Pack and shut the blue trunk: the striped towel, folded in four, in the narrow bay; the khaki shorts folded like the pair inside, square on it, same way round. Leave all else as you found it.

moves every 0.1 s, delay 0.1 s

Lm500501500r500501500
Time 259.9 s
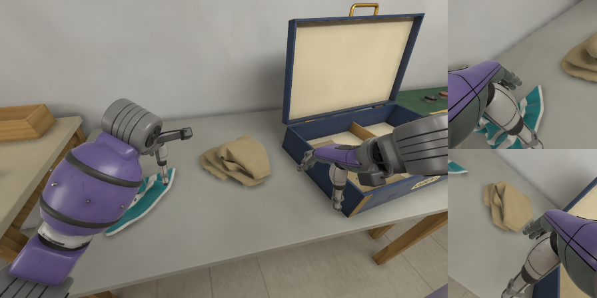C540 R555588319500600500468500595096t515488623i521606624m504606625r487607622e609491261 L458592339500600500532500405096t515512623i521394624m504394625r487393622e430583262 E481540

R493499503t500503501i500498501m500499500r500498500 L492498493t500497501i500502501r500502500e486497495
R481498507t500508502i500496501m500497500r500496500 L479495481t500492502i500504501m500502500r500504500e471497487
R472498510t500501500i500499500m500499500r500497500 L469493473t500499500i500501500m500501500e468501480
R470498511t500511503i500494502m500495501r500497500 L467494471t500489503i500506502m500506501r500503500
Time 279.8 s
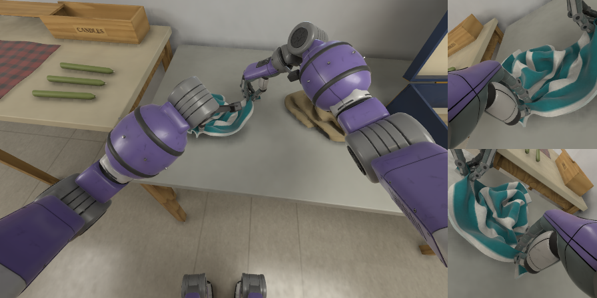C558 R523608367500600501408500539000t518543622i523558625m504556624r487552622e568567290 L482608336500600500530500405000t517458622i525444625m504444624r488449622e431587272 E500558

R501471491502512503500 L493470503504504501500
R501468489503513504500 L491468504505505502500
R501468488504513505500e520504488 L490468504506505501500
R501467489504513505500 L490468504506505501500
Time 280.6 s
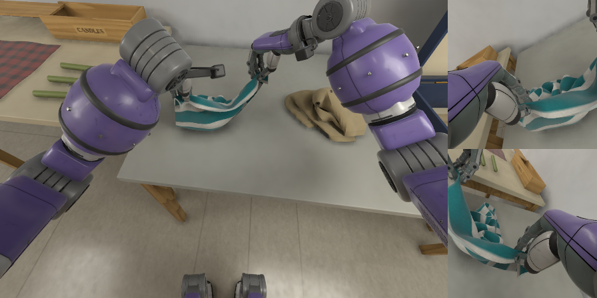C558 R524581359491599512429486569000t517544622i523558625m504556624r487552622e581570282 L475581340498599514518514403000t517458622i525444625m504444625r488449622e424578279 E500558

R501468489503513504500 L491468504505505502500t502472486
R501468490504513504500 L490468504505505501500
R501468489504513504500 L490468503506505501500
R500467489505511504500 L493467501507503501500m501509496r500501500
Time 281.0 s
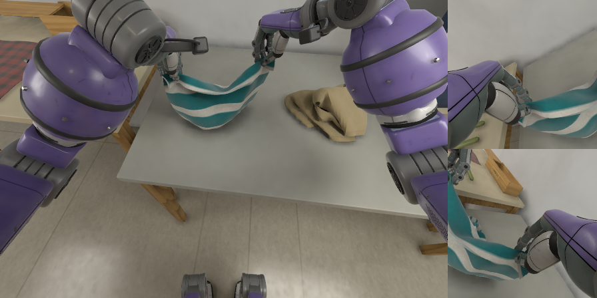C558 R524567354488597520445477581000t516544622i523558625m503557624r487552622e583570281 L471567342498597522510523403000t517457623i525444625m503444625r488449622e420572282 E500558

R500465491507510503500 L496465499508502501500i494519492
R500465492508509502500 L498465498508502500500m501510496
R500466492508508502500 L497466498509501500500i496521491e496484508
R499464491509508502500 L497465497509501500500t505472486
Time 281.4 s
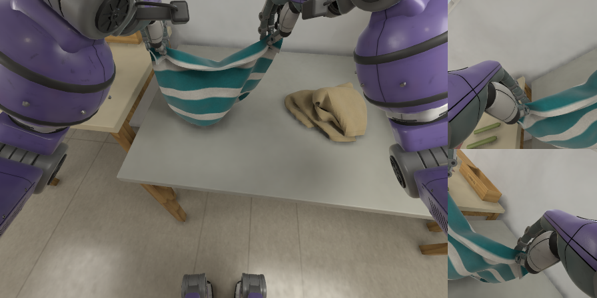C558 R524550350487593533462464585000t516544622i523558625m503557625r487552622e583566284 L468550342498594535506535407000t514457622i518442626m503445625r488450622e418564286 E500558

R499465491508508502500 L497466497508501501500r500501500
R499465491508508502500m501491496 L498465497509502501500i498522490
R500466492508508502500 L498465498509502500500t503471485m501510495
R499465492509508502500 L497465498509501500500
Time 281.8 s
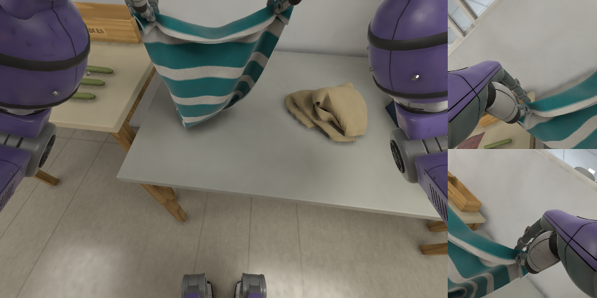C558 R524536347489589545472454584000t516544622i523558625m503557625r487552622e581562287 L468536341498589546504546411000t516457623i522442626m503445625r488450622e418559289 E500558

R499466492508508502500 L497466497508501500500i498523490
R499465492508509502500t504525487 L497465497508501500500
R500465492508509502500 L498465497509502500500
R499465491509508502500 L498465498509502500500
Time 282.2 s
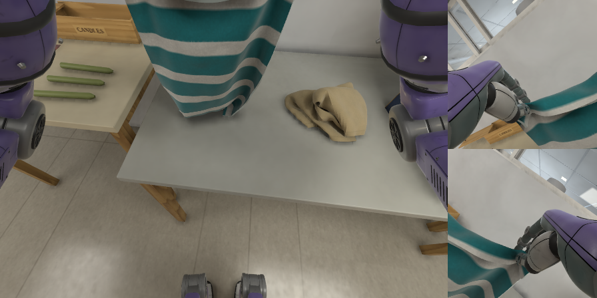C558 R524520344492582557484443581000t515545622i523558625m504558625r487552622e577554293 L466520341499582557503557418000t516457623i522442626m503445625r488451622e418552292 E500558

R499465491509508502500 L497465498509501501500e497480504
R499466492508508502500 L497466498509501501500
R500467493508508502500 L497467497509501500500
R500479495505506501500 L498479498505501500500
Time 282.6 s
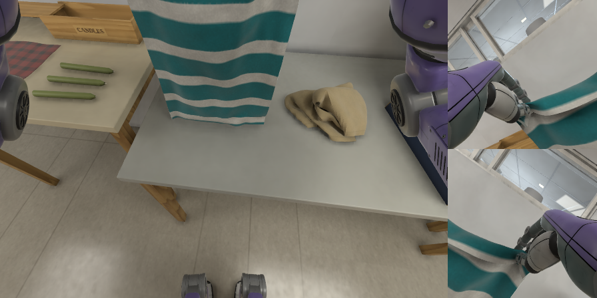C558 R524505341498574568496432574000t515545622i523558625m504558625r487552622e573544297 L465505340500574567500567426000t516456623i522442627m503445625r488451622e418544294 E500558

R500493498
hold
hold
L500500500
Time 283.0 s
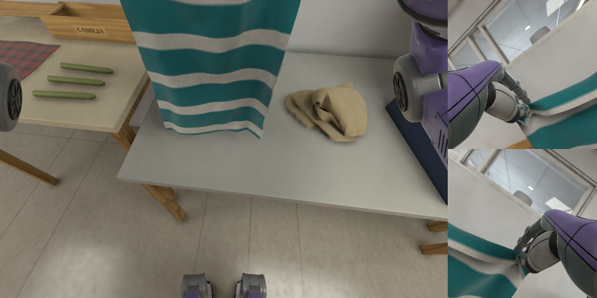C558 R524500339501571571501429571000t515545621i523558625m504558625r487552622e571540299 L465500340500571571500571429000t516456623i522442627m503445625r488451622e418541295 E500558

E500497
E500480
E500452
E500427
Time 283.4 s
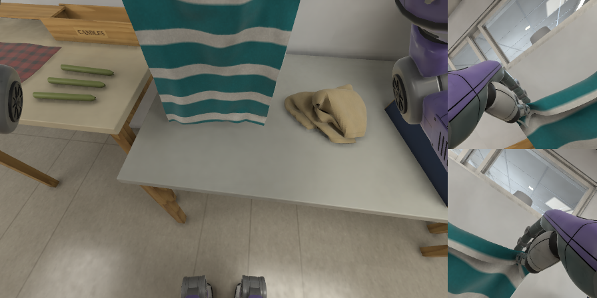C557 R524500339501571571500429571000t515545621i523558625m504558625r487552622e571540299 L465500339500571571500571429000t516456623i522442627m503445625r488451622e418542295 E500557

E500420
E500436
hold
hold
